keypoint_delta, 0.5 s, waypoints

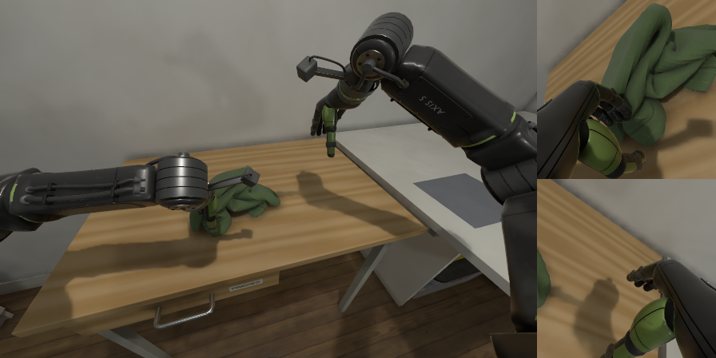R 136 212 432, 0 100 0, -11 0 99, 96, tips 15 -12 123, 21 106 124, 4 106 125, -13 107 122, -28 104 102. L -140 362 310, -1 100 0, 31 0 -95, 48, tips 15 -15 124, 21 -78 125, 4 -78 125, -12 -79 122, -28 -81 109. Base. Head -6 38. Camera 1212, 0 61 79, 100 0 0

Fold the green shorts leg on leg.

R500500500499500500499500500 L498522502502501495499501504t500500500i500500501m500499500r500500500l500500500
